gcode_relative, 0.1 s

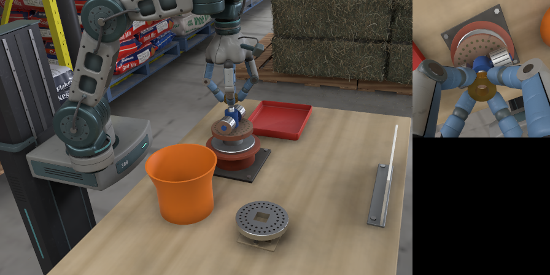R 489 51 195, 0 1 -100, -95 -30 0, 26, tips 0 -22 156, 23 0 156, 0 23 156, -22 0 156. Base. Camera 826 -833 605, -37 79 -48, 92 38 -8

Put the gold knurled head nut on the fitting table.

G91 G1 X4.3 Y2.3 Z5.7 A0.1 B0.0 C-6.5 S11.3
